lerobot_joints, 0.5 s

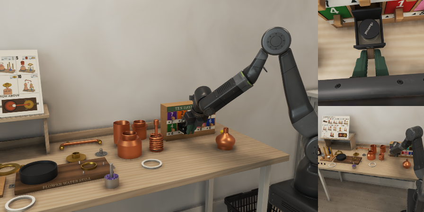R joints -45 33 97 -39 35 76, 533 288 69, 50 -1 -87, -2 -100 0, 13. Torso joints 312. Base. Camera -594 974 506, 88 -41 -23, -42 -91 0
{"j1.pos": -45.0, "j2.pos": 32.5, "j3.pos": 97.4, "j4.pos": -39.1, "j5.pos": 34.7, "j6.pos": 75.7, "grip.pos": 12, "t1.pos": 311.7, "forward.pos": 0.0, "left.pos": 0.0, "turn_left.pos": 0.0}

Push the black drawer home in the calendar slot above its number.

{"j1.pos": -42.7, "j2.pos": 34.9, "j3.pos": 93.0, "j4.pos": -36.9, "j5.pos": 35.2, "j6.pos": 71.2, "grip.pos": 0, "t1.pos": 311.7, "forward.pos": 0.0, "left.pos": 0.2, "turn_left.pos": 0.0}
